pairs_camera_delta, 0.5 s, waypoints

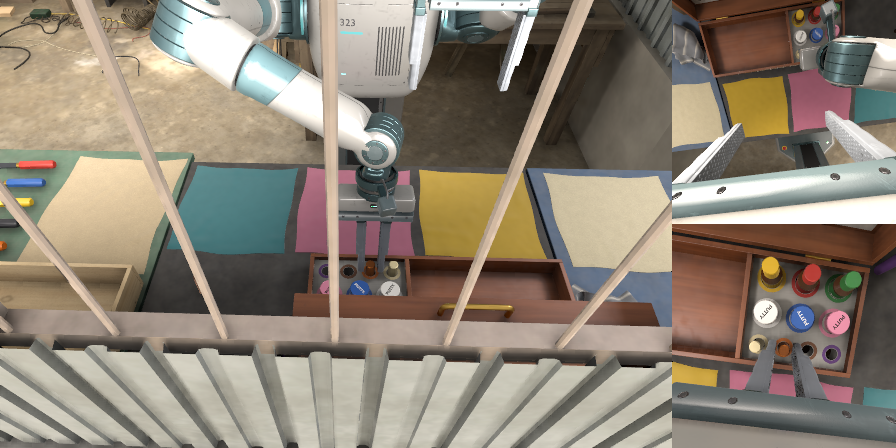R 66 74 875, 0 78 62, -100 -2 2, 25. L 189 -223 715, 1 64 77, -100 -2 3, 128. Base. Camera 784, -1 -64 -77

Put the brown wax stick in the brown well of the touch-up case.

R: position x=-82 y=-14 z=-25 rotation rx=+0.1 ry=+0.3 rz=+0.2 grip=+3 | L: position x=+0 y=+0 z=+0 rotation rx=-0.1 ry=+0.0 rz=+0.0 | base forward=+0 left=+0 turn_left=+0.0
